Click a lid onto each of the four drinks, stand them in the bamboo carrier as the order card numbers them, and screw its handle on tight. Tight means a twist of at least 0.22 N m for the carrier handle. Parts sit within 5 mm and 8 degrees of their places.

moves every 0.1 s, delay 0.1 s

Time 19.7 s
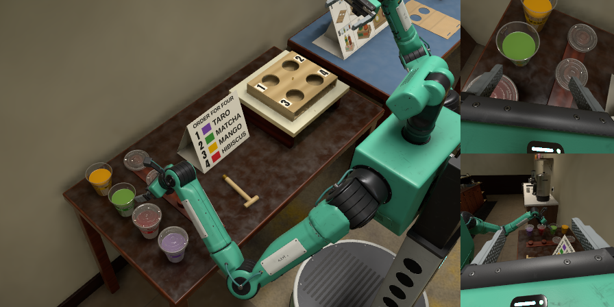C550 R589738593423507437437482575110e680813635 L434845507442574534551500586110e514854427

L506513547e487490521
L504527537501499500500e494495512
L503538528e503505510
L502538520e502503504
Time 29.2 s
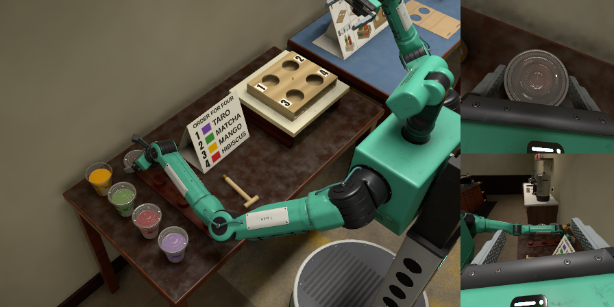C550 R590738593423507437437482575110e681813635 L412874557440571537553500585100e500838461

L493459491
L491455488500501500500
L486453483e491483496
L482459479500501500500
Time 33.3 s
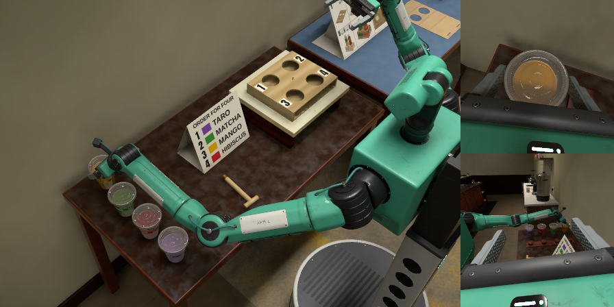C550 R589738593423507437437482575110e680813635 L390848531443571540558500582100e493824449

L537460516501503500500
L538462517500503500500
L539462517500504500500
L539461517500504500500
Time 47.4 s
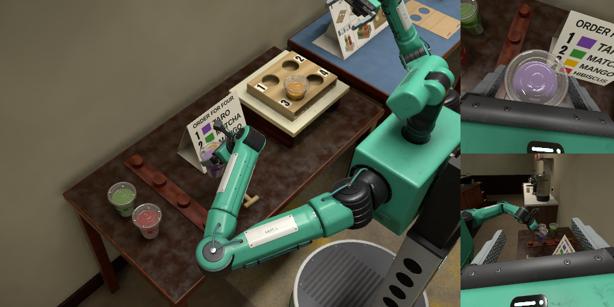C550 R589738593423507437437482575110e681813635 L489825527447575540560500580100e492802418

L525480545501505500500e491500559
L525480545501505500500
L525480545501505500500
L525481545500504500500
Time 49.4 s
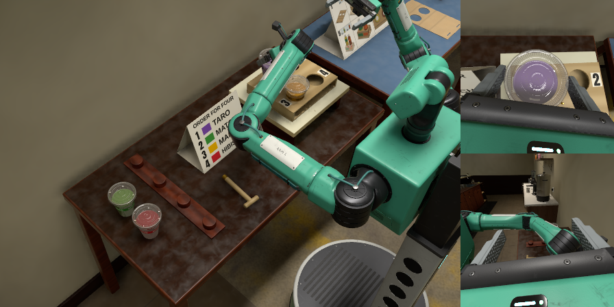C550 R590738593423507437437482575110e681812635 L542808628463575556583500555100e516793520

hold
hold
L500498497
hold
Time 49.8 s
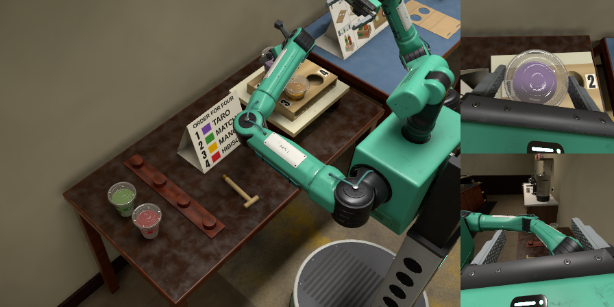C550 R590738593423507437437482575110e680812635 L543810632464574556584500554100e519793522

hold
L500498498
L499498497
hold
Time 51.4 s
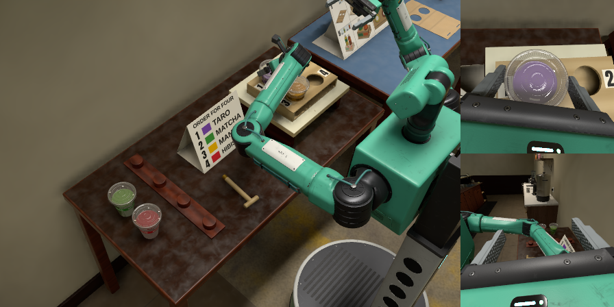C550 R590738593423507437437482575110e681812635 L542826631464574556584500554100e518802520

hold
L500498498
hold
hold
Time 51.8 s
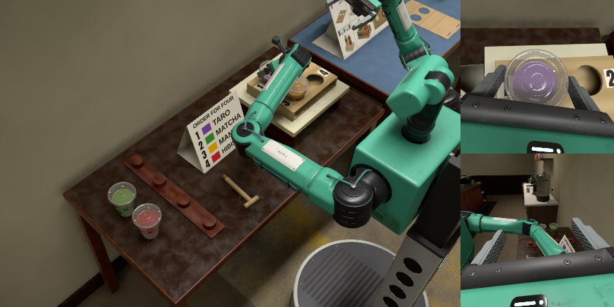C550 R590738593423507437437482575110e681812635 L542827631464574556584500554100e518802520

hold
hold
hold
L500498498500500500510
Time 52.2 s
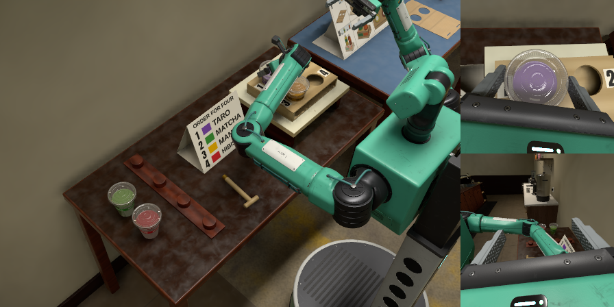C550 R590738593423507437437482575110e681812635 L542827631464574556584500554100e518802520

hold
hold
hold
L499492498
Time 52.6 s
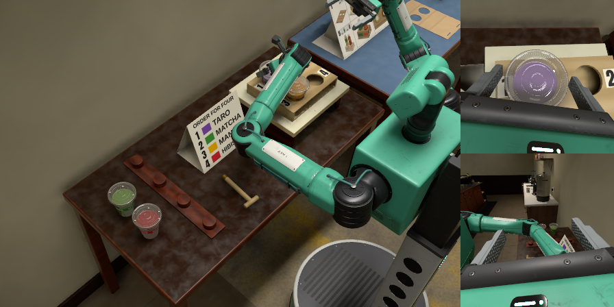C550 R590738593423507437437482575110e681812635 L542826631464574556584500554110e518802520

L499478498
L494470490
L485471476500498501500
L474480464500497501500
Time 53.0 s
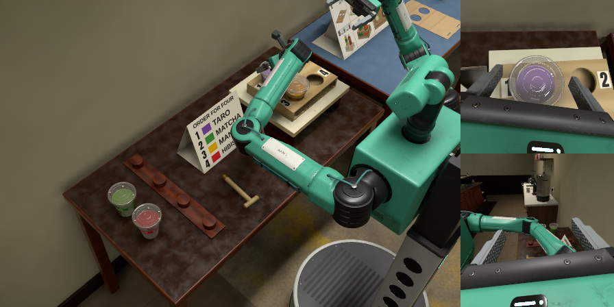C550 R590738593423507437437482575110e681812635 L541819630464574556584500554110e517798519

L468490457501496500500
L465498455501496500500
L466500454500496500500
L467503454500496500500
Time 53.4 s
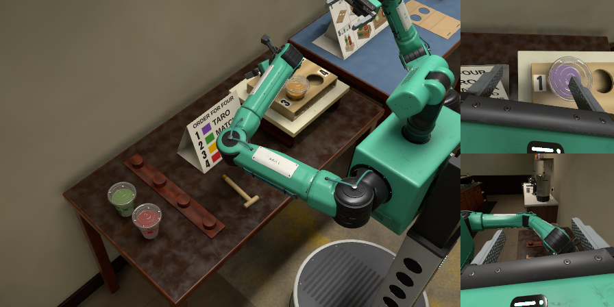C550 R590738593423507437437482575110e680812635 L528814613460573555581500558110e505798505

L467507454500496500500
L466510455500496500500
L466511455500496500500
L467512455500496501500e484506452
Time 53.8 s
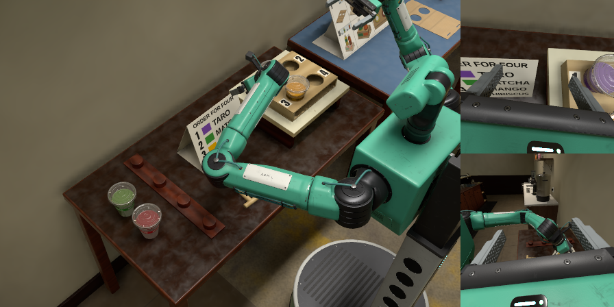C550 R590738593423507437437482575110e681813635 L514816594457573553578500563110e494801486

L467512455500496501500
L467512455500496500500
L467511455500496500500
L468511455500496500500
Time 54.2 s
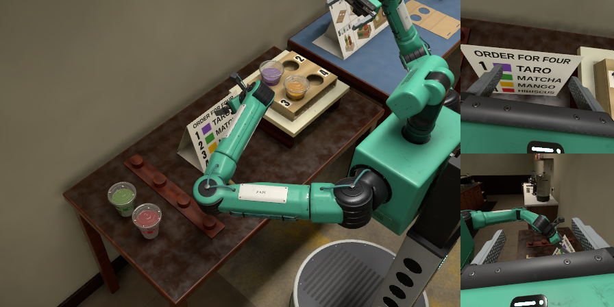C550 R590738593423507437437482575110e681813635 L500822574454573551574500567110e489804464

L468511456500496500500
L467512456500496500500e500498448
L467512456500496501500
L468511455500496501500
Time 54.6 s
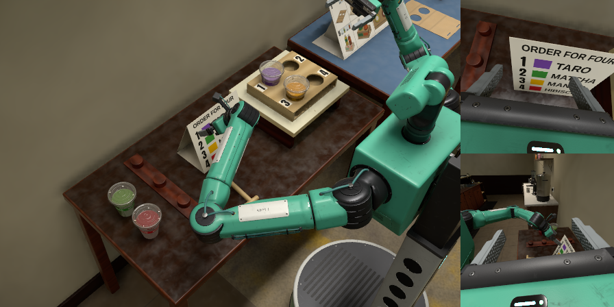C550 R590738593423507437437482575110e681813635 L485827555451572548570500572110e488805441

L468511456500496500500
L468511456500496500500
L468511456500496500500
L468511456500496501500
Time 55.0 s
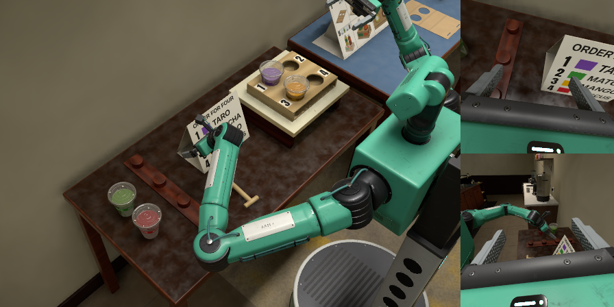C550 R590738593423507437437482575110e681813635 L471833536448572545566500575110e492804419

L468511456500496501500e515489459
L468511456501496500500e516488463
L468511456501496500500e516487467
L468511456500496501500
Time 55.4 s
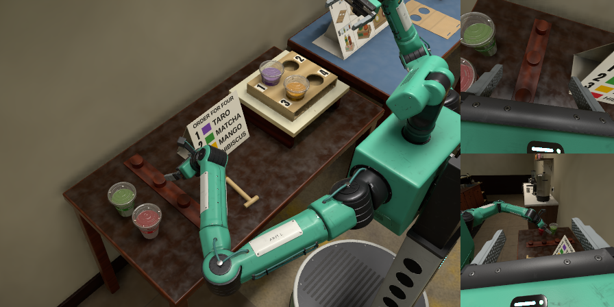C550 R590738593423507437437482575110e681813635 L457838517445571543561500579110e499800401

L468510456500496501500
L469511456500496500500
L468511456500496500500
L471510460500497501500
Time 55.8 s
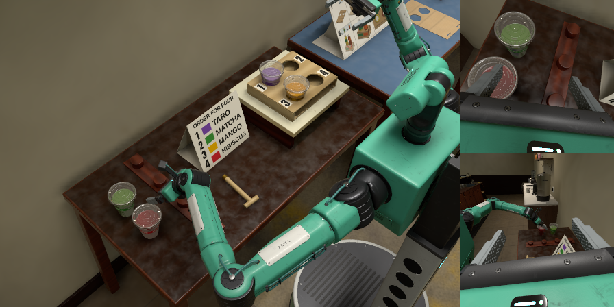C550 R590738593423507437437482575110e681813635 L441844495442571539556500583110e508794386

L476508466500497501500
L484505477
L494502490
hold
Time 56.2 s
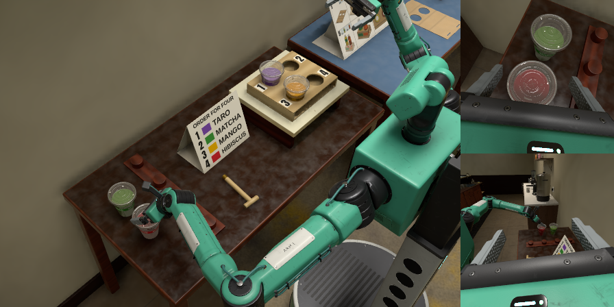C550 R589738593423507437437482575110e681813635 L432847483440571537553500585110e510792383

hold
hold
hold
L502498501
hold
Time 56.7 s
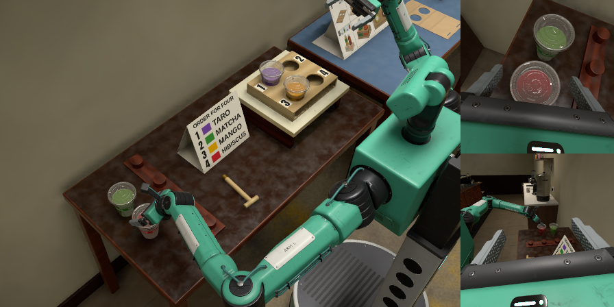C550 R589738593423507437437482575110e680813635 L432847483440571537553500585110e511791382

L502499501
hold
hold
hold
L501510500
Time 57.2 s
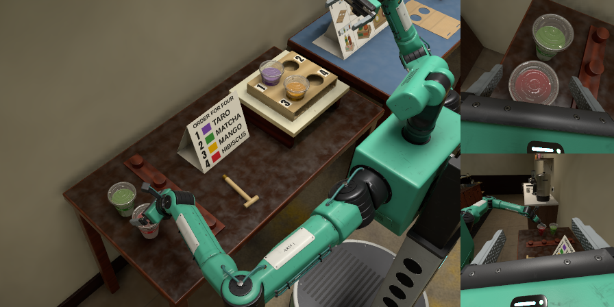C550 R589738593423507437437482575110e680813635 L432847483440571537553500585110e510792383

L501522500
L500525500
L501521500
L501511500
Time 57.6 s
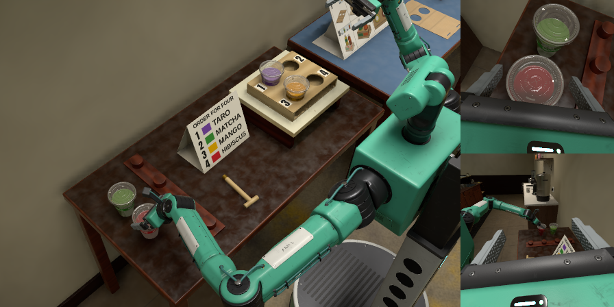C550 R589738593423507437437482575110e681813635 L432855483440571537553500585110e509793384

hold
hold
L502498499500500500482
hold
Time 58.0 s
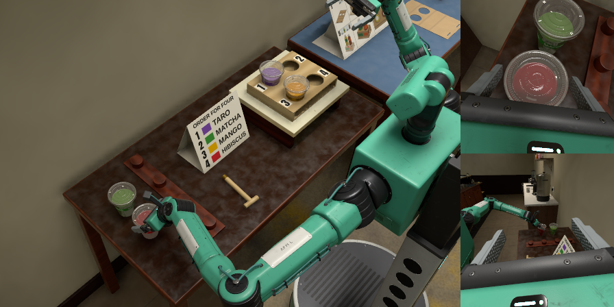C550 R589738593423507437437482575110e681813635 L432858483440571537553500585110e509794384

L501499500
hold
hold
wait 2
R505504507500505498500 L505486504501501500500
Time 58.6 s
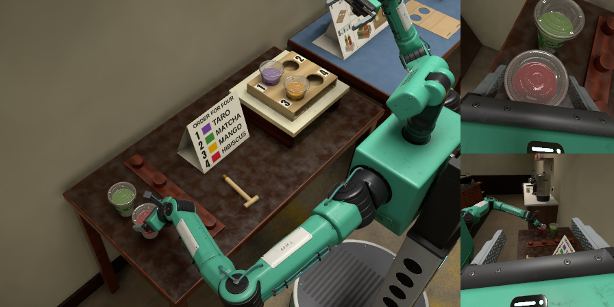C550 R589738593423507437437482575110e680813635 L432858483440571537553500585098e509794384

R509510515499510496500 L510474509501502500500
R514515522498513494500 L521467518500504501500
R515518526498516493500 L532469528500506501500
R515519528498517493500 L537473534500507500500
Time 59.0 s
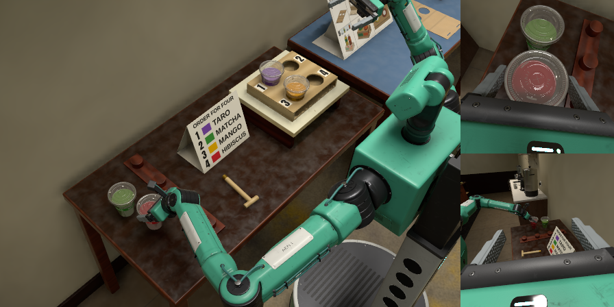C550 R593743600414512450448488585110e691812633 L438848489442571540557500582098e510793384

R515519528498517493500 L537478535500508500500
R515519528498517492500 L537480536500508500500
R515519528499517492500 L538480536500508500500e488506516
R516519528499518492500 L538480535501508500500e487504520
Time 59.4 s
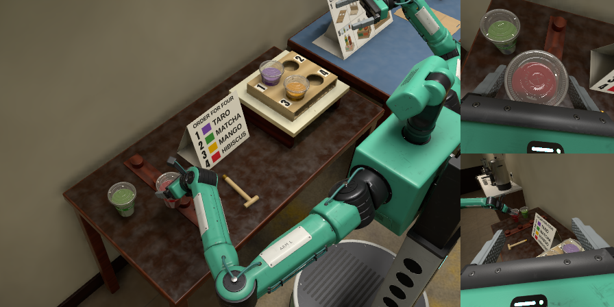C550 R599752614406522476474496596110e717806626 L456838507447571547567500574098e505795390

R516520528498518492500 L538479535501508500500
R517520528498517493500 L538480535500508500500
R517520528498517493500e529480481 L538480535500508500500
R517519527498517492500e513497490 L538480535500508500500
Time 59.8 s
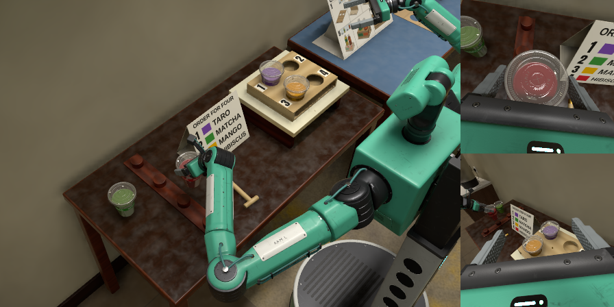C550 R605760625405531497497500600110e731798619 L470831521453571552574500567098e500797397

R517520527498517492500e505508495 L538480535500508500500
R517520527498518492500e502509497 L538480535501508500500
R518519527498518492500e501507498 L538480535501508500500
R518518526499517492500e502504498 L538480534500508500500
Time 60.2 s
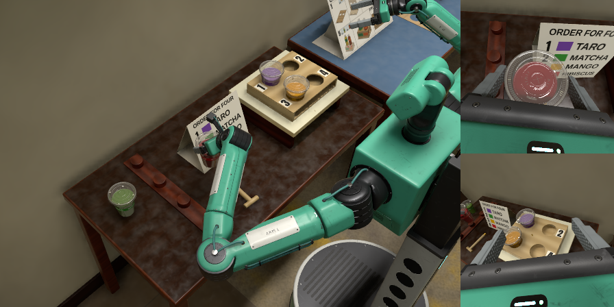C550 R611769638412542520523502597110e735800616 L486823536459571558582500558098e493800412

R518519525499517492500e503500497 L538480534500507500500e487498546
R516516521499515493500e504497497 L538480534501507500500e490496548
R513512516499512495500 L538480534501508500500e493496549
R507507509499507497500 L538480534500508500500e495495551
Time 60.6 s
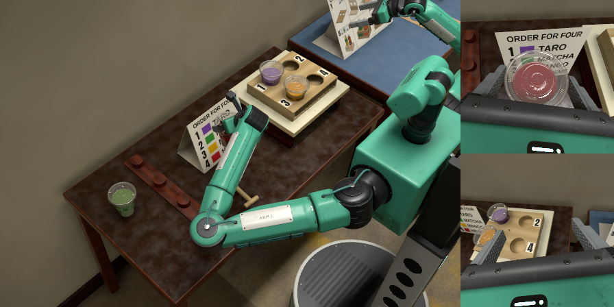C550 R618776649423551539545500589110e735802615 L503815552466571562588500548098e488800432

R503501502 L538480534500508500500e497493550
L538479534501508500500
L538479533501508500500
L538479533501508500500
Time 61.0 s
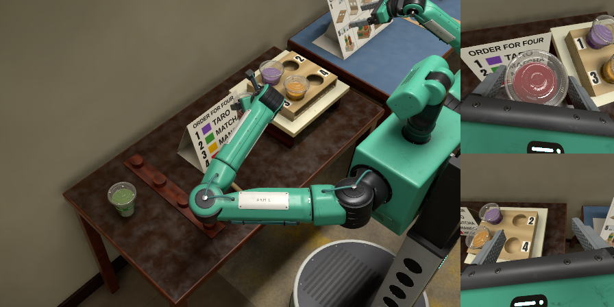C550 R619778650426553541549500587110e736802615 L519806568474571565593500537098e487797454

L538480533501508500500
L538480533501508500500
L538480533500508500500
L538480533500508500500e515484544
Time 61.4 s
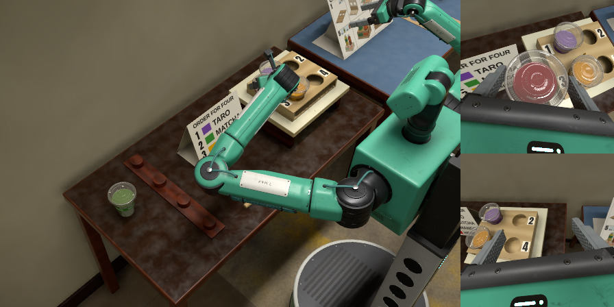C550 R619778650426553541549500587110e736801615 L536798583482571568597500526098e490792475

L538482533501508500500
L539486533501508500500
L540491534501508500500
R500499498 L540494535501509500500
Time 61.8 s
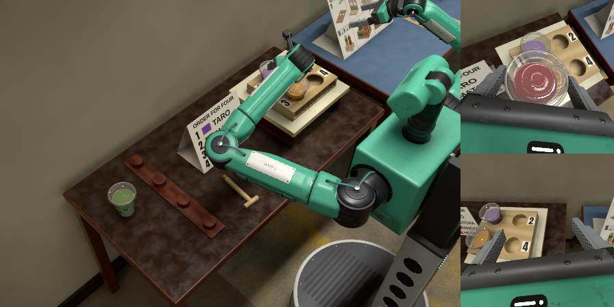C550 R619778650426553541549500587110e736801615 L552792599490571570599500514098e498786494

L540497535501509500500
L540498535501508500500
L539499534500508500500
L539503534500508500500
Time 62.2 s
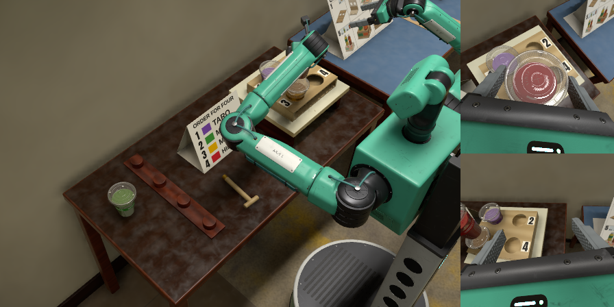C550 R619778650426553541549500587110e736801615 L570791615499571571600500502098e509785511

L537509532501508500500
L531522527501507500500
L524535520501505500500
L516537513501503500500
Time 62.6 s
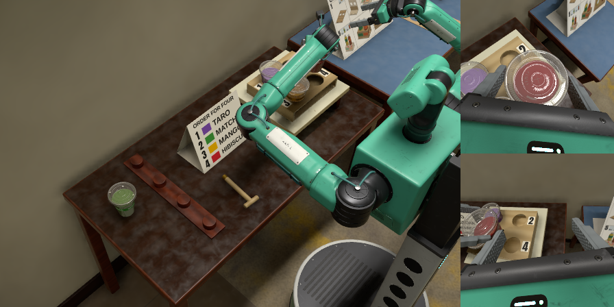C550 R620778650426553541549500587110e736801615 L585799629507571570600500490098e521786524

L509530508501502500500
L504516503
L501505499500501500500
hold
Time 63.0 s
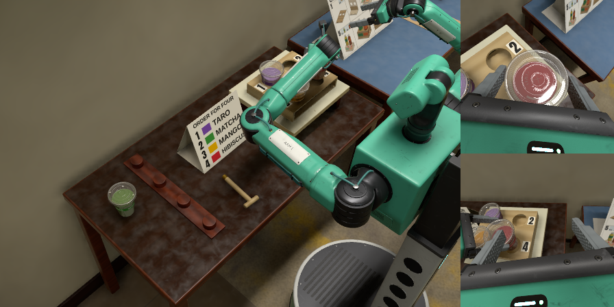C550 R619778650426553541549500587110e736801615 L589810633508571570599500488098e524793526

hold
hold
hold
R500498497 L499498497
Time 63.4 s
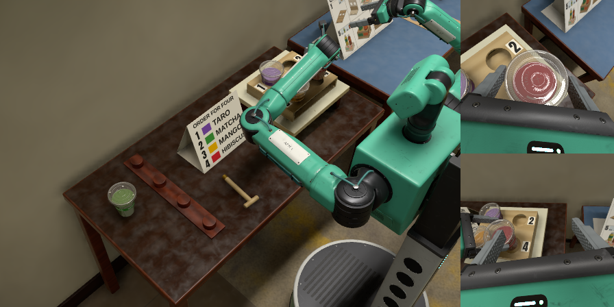C550 R619778650426553541549500587110e736801615 L589810633509571570599500487098e524794526

L498498496
R500498497
hold
hold
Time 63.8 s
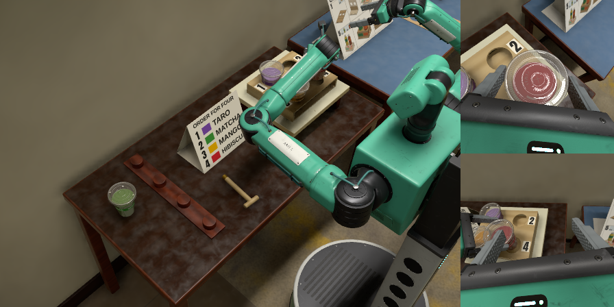C550 R619777650426553541549500587110e736801615 L588810632509571570599500487098e523794526

L499510499
L498522499
L498527499
L499526498
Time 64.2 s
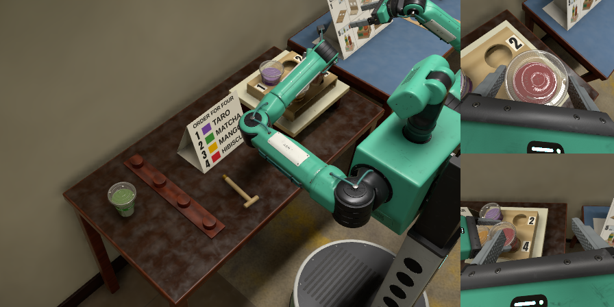C550 R619778650426553541549500587110e736801615 L588817632509571570599500487098e523797525

L501519498
L501513498
L500509498
L500508498
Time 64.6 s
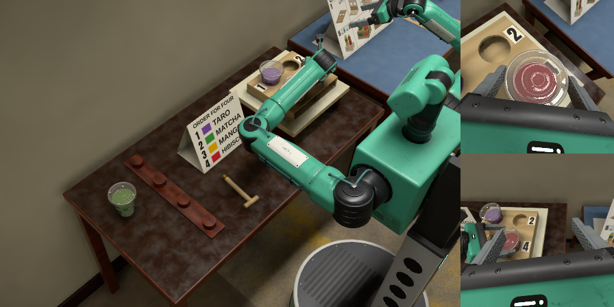C550 R619777650426553541549500587110e736801615 L588826632509571570599500487098e523803524

hold
hold
hold
L500498499
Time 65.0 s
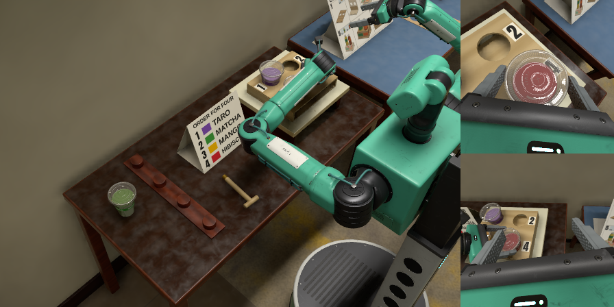C550 R619777650426553541549500587110e736801615 L588826632509570570599500487098e523803524

hold
hold
hold
L500499498501500500512
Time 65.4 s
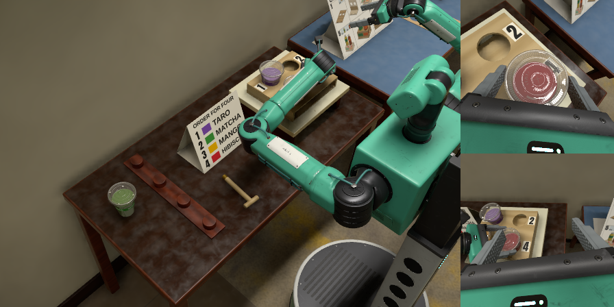C550 R619778650426553541549500587110e736801615 L588826632509571570599500487098e523803524

hold
L500498498
L500488498499500500500
L499475498499499500500
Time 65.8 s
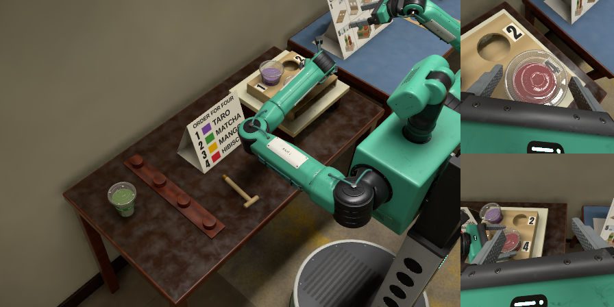C550 R619778650426553541549500587110e736801615 L588826632509570570599500487110e523803524

L489470490500498500500
L474473480500496500500
L461482473500494500500
L456493469500492500500
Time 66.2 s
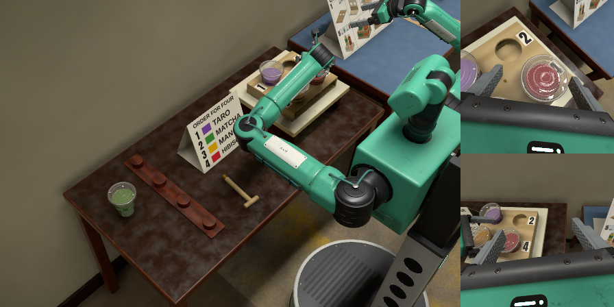C550 R619777650426553541548500587110e736800615 L578814625505571570600500493110e516797518

L454499467500492500500
L454499467500492500500
L454499467500492500500
L454500467500492500500
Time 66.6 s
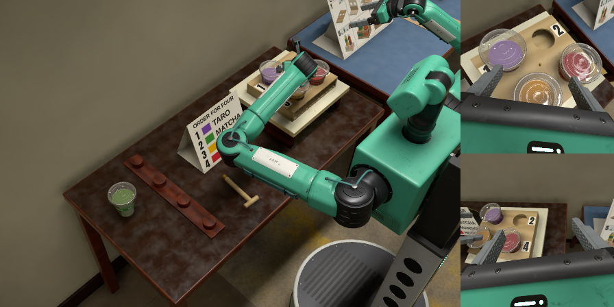C550 R619777650426553541548500587110e736801615 L560814613497571571600500504110e506798507

L453500467500492500500
L454499467500493500500e479499460
L454500467500493500500
L454501467500492500500
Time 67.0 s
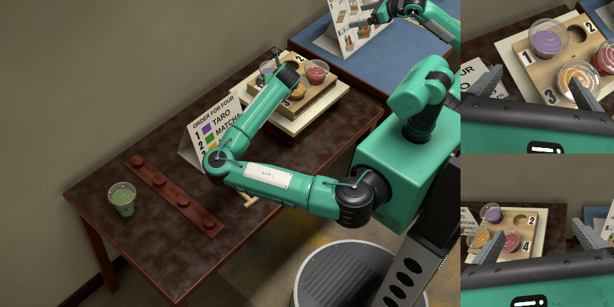C550 R619777650426553541548500587110e736801615 L538814597488570570599500516110e494799484

L454502467499492500500
L454503468499492500500
L454503467500492500500
L454503467500492500500e492500457
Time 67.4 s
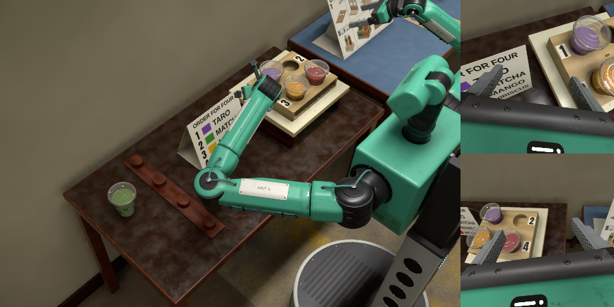C550 R619777650426553541549500587110e736801615 L520815585481571568596500527110e489801471

L455503467500492500500e494498458
L455503467500492500500
L454504467500493500500
L454503467500493500500
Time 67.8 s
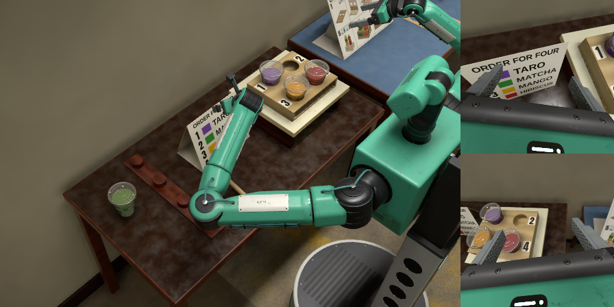C550 R619777650426553541548500587110e736801615 L500817571473571566593500538110e487801452

L454504466500492500500
L455504467500492500500e503498465
L455503467500492500500e504496467
L454503467500492500500e505497469
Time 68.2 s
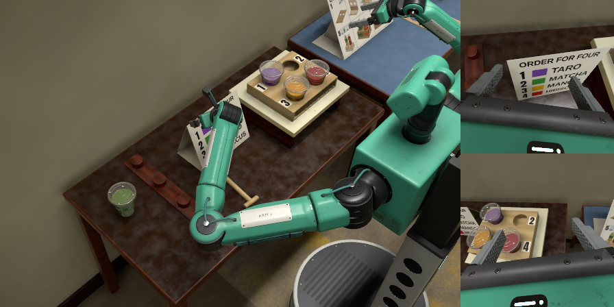C550 R619777650426553541549500587110e736801615 L480819557466571562588500548110e488801435

L454504466500492500500e505496472
L455504467500492501500
L455505467500492501500
L456508467500493500500
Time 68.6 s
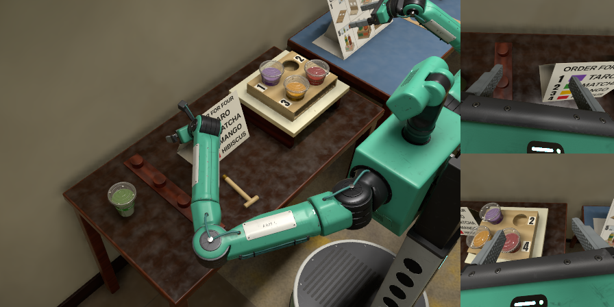C550 R619777650426553541549500587110e736801615 L460821543459571558581500558110e490799421

L457515468500493500500
L458520470500493500500
L459523470500493500500
L460523470500492500500e505500488
